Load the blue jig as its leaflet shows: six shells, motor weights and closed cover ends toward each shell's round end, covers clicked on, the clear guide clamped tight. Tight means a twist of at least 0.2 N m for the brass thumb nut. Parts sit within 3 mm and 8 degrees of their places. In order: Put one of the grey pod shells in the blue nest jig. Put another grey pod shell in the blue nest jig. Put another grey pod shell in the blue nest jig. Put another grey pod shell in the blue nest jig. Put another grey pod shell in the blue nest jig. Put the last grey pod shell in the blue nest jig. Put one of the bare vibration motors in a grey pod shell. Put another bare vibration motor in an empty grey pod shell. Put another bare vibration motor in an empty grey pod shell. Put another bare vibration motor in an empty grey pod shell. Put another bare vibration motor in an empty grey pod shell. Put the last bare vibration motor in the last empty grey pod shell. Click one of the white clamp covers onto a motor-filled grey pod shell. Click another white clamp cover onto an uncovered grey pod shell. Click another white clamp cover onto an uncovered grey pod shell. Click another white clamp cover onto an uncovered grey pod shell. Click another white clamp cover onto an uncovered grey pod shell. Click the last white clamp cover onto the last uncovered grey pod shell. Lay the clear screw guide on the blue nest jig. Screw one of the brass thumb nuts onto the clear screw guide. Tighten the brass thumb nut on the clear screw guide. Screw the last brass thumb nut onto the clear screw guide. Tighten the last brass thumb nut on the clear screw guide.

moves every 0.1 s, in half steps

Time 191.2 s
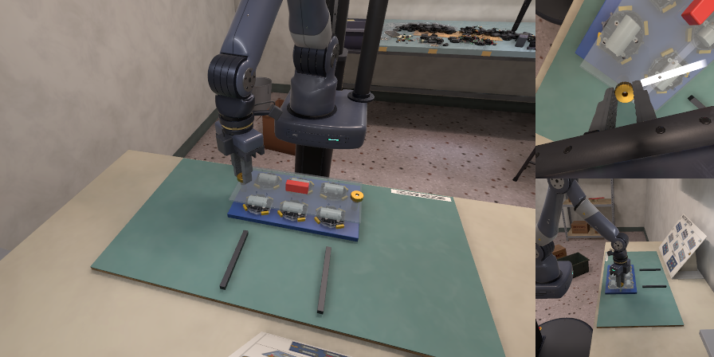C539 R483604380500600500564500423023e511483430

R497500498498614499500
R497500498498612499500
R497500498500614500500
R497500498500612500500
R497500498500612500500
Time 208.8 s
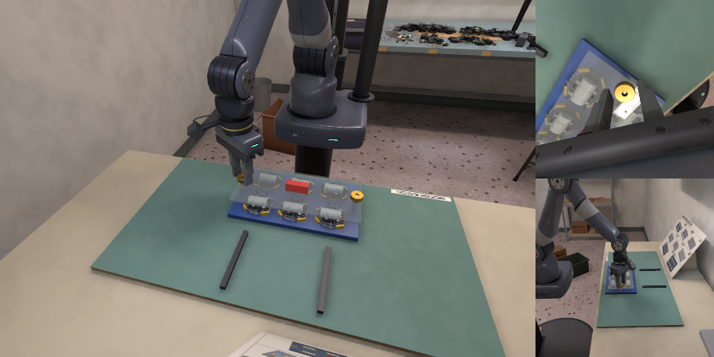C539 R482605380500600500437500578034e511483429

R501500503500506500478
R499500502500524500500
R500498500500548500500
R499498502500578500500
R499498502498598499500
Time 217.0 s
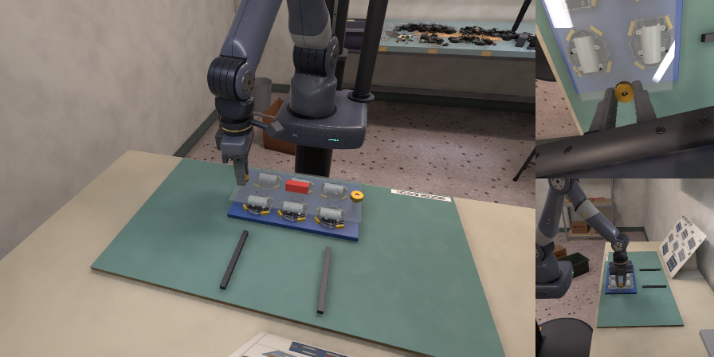C539 R482605380500600500487500401023e511484429

R499498502500568500500
R499498502500568500500
R499498502500550500500
R502498501500478500500
hold
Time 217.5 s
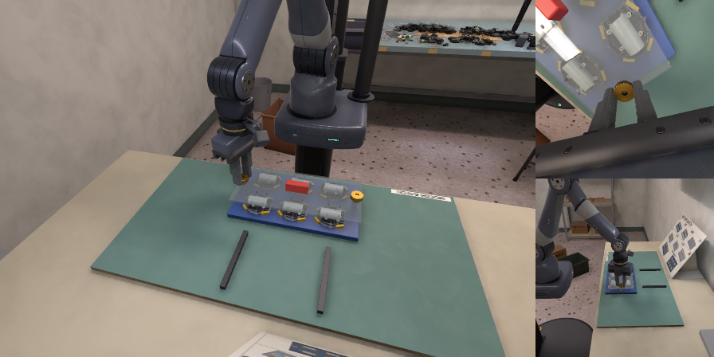C539 R482605380500600500448500414024e511484429

hold
R499500502
hold
R499500502500498500537
hold
hold
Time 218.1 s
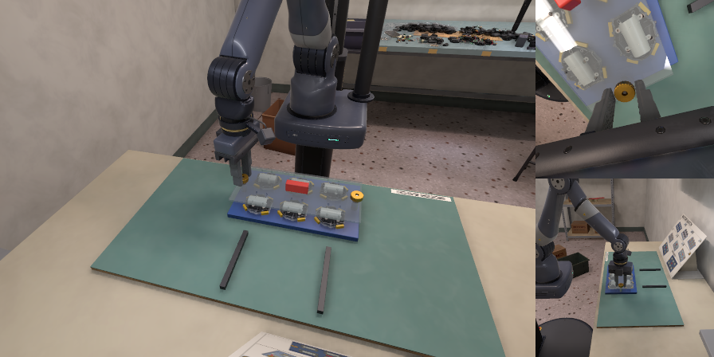C539 R482605380500600500454500411029e511484429

hold
hold
hold
hold
hold
R502492501
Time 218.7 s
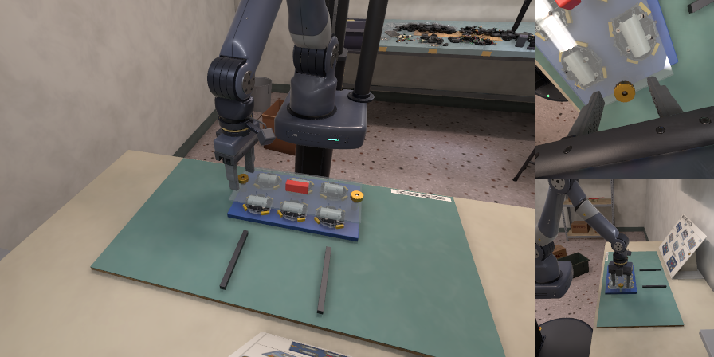C539 R482605380500600500454500411060e511484429

R502478501
R503456502
R509432505
R521414507
R535410511
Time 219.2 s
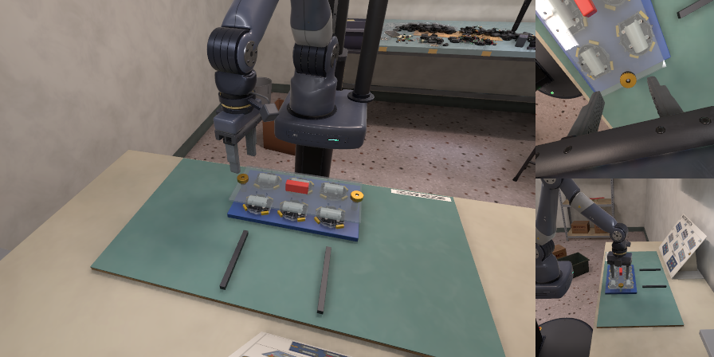C539 R485591381500600500454500411060e517478438

R545416514
R550430517
R548446516
R536464514
R521480507
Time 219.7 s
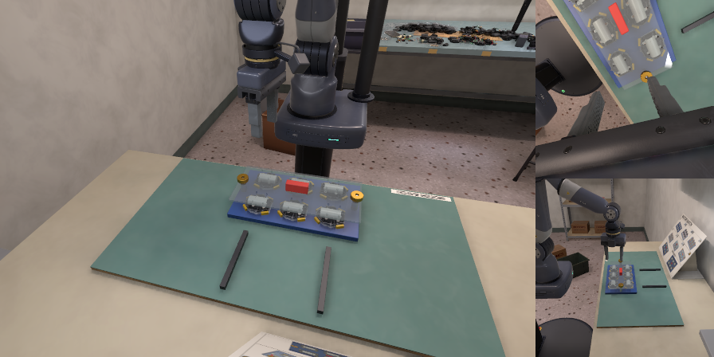C539 R497573384499600500454500411060e527473452

hold
hold
hold
hold
hold
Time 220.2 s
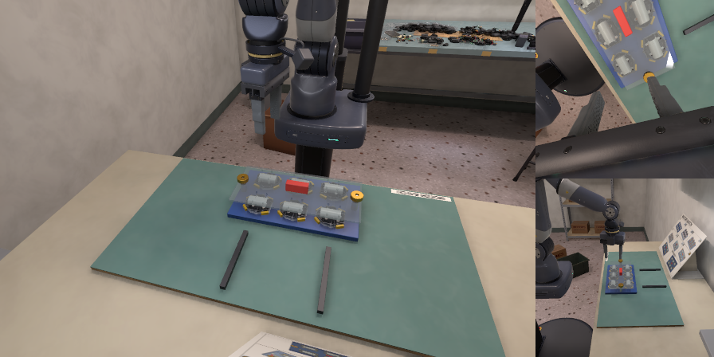C539 R498573385500600500454500411060e527473453

hold
hold
hold
hold
hold
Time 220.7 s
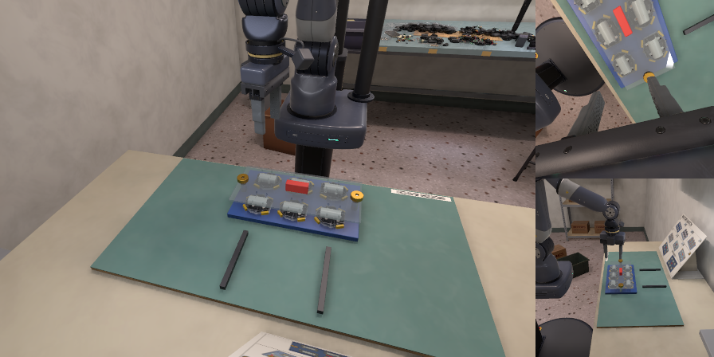C539 R498573385500600500454500411060e527473453

done
